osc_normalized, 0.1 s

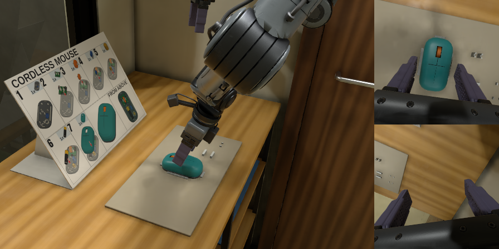R 501 -207 287, 3 13 -99, 54 -83 -9, 94. L 370 167 64, 36 0 -93, 0 -100 0, 66. Base. Camera 67 952 646, 31 -80 -51, -92 -39 5

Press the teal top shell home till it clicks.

[0.000, 0.000, 0.000, 0.000, 0.000, 0.000, -1.00, 0.000, 0.000, 0.000, 0.000, 0.000, 0.000, -0.41, 0.000, 0.000, 0.000]
